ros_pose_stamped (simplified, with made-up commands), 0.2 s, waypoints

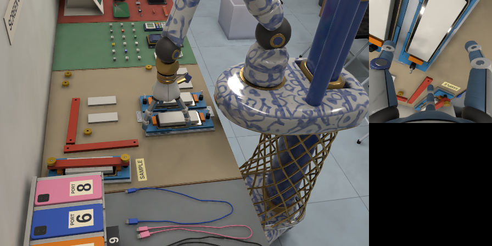R 410 73 68, 0 0 -100, -1 100 0, 142, tips 0 -82 147, 71 41 147, -70 40 147. Base. Camera 584 1027 892, -19 -73 -66, -98 19 7
pose: {position: {x: 0.4100, y: 0.0726, z: 0.0675}, orientation: {x: -0.003, y: 1.000, z: -0.002, w: 0.001}}
gripper: {position: 0.1421}
thumb: {thumb_x: 0.0000, thumb_y: -0.0825, thumb_z: 0.1469}
index: {index_x: 0.0706, index_y: 0.0409, index_z: 0.1468}
middle: {middle_x: -0.0703, middle_y: 0.0404, middle_z: 0.1468}
base: {forward: 0.0000, left: 0.0000, turn_left: 0.000}

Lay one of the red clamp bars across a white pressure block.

pose: {position: {x: 0.4121, y: 0.0735, z: 0.0674}, orientation: {x: -0.003, y: 1.000, z: -0.002, w: 0.001}}
gripper: {position: 0.1416}
thumb: {thumb_x: 0.0000, thumb_y: -0.0831, thumb_z: 0.1467}
index: {index_x: 0.0711, index_y: 0.0413, index_z: 0.1465}
middle: {middle_x: -0.0709, middle_y: 0.0406, middle_z: 0.1465}
base: {forward: -0.0009, left: 0.0009, turn_left: 0.000}
